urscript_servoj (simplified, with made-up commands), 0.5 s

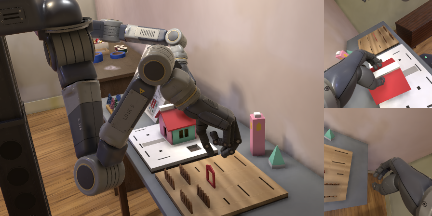R joints 85 31 -32 120 34 -108 -5, 331 -468 222, 0 0 -100, 91 -42 -1, 14, tips 15 32 124, 24 61 125, 6 62 125, -10 41 66, -22 39 60. L joints 33 74 -93 79 112 -67 -48, 435 35 136, -24 -1 -97, 0 100 -1, 30, tips 15 -24 124, 24 -69 125, 7 -69 125, -10 -40 64, -22 -39 58. Torso joints 617. Base. Camera -2 -1113 635, 29 88 -39, 93 -35 -9
right: servoj([1.4882, 0.5468, -0.5555, 2.0986, 0.5882, -1.8800, -0.0918])
right: rq_move(218)
right: set_thumb([0.015, 0.032, 0.124])
right: set_index([0.024, 0.061, 0.125])
right: set_middle([0.006, 0.062, 0.125])
right: set_ring([-0.010, 0.041, 0.066])
right: set_little([-0.022, 0.039, 0.060])
left: servoj([0.5780, 1.2875, -1.6265, 1.3864, 1.9491, -1.1644, -0.8333])
left: rq_move(176)
left: set_thumb([0.015, -0.024, 0.124])
left: set_index([0.024, -0.069, 0.125])
left: set_middle([0.007, -0.069, 0.125])
left: set_ring([-0.010, -0.040, 0.064])
left: set_little([-0.022, -0.039, 0.058])
set_torso([0.617])
set_base([0.000, 0.000, 0.0000])

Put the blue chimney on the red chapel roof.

right: servoj([1.4886, 0.5458, -0.5557, 2.1006, 0.5879, -1.8807, -0.0915])
right: set_thumb([0.015, 0.033, 0.125])
right: set_middle([0.006, 0.061, 0.125])
right: set_ring([-0.010, 0.041, 0.065])
right: set_little([-0.021, 0.039, 0.060])
left: servoj([0.7059, 1.3703, -1.6002, 1.5374, 1.9605, -1.1429, -0.6953])
left: rq_move(173)
left: set_middle([0.007, -0.070, 0.125])
left: set_ring([-0.010, -0.040, 0.066])
left: set_little([-0.021, -0.039, 0.060])
set_base([0.000, 0.000, 0.0001])
